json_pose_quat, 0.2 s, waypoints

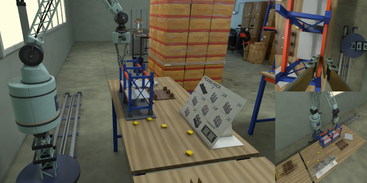R 636 44 272, 0 -3 -100, -100 9 0, 11. Base. Camera 294 -1469 658, 28 89 -37, 96 -29 1
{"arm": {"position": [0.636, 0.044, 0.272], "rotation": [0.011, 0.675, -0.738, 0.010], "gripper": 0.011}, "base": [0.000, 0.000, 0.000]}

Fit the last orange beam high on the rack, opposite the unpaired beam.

{"arm": {"position": [0.636, 0.044, 0.271], "rotation": [0.011, 0.675, -0.738, 0.009], "gripper": 0.024}}
